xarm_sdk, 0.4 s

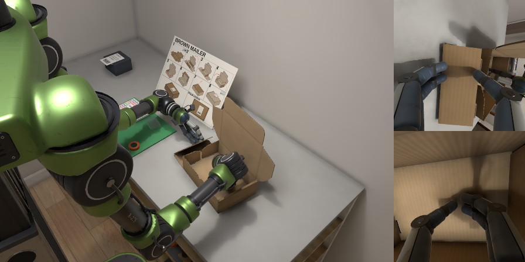R 558 -31 823, 21 10 -97, -2 -99 -11, 5, tips 0 -12 145, 12 11 146, -12 10 146. L 587 207 852, 30 -69 -66, -1 -69 72, 45, tips 0 33 146, 12 -29 146, -12 -29 147. Base. Camera 28 -652 1839, 40 62 -68, 84 -54 0
right.set_servo_cartesian([557.8, -30.6, 822.8, -173.7, -11.7, -2.6])
right.set_gripper_position(33)
right.move_thumb(0.0, -11.7, 145.3)
right.move_index(11.5, 10.5, 146.4)
right.move_middle(-11.5, 10.2, 146.2)
left.set_servo_cartesian([586.8, 206.6, 852.2, 132.4, -12.4, 12.1])
left.set_gripper_position(303)
left.move_thumb(0.0, 32.9, 146.1)
left.move_index(11.5, -29.1, 146.4)
left.move_middle(-11.5, -29.3, 146.5)
base.move(0.0, 0.0, 0.0)

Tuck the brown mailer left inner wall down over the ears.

right.set_servo_cartesian([557.1, -31.3, 812.5, -173.6, -11.9, -2.6])
right.set_gripper_position(94)
right.move_thumb(0.0, -11.8, 145.7)
right.move_index(11.5, 10.2, 146.6)
right.move_middle(-11.5, 29.0, 152.3)
left.set_servo_cartesian([580.8, 236.5, 871.9, 142.4, -12.3, 8.2])
left.set_gripper_position(287)
left.move_thumb(0.0, 30.8, 145.1)
left.move_index(11.5, -27.4, 146.4)
left.move_middle(-11.5, -27.1, 146.5)
base.move(-0.1, 0.0, 0.0)
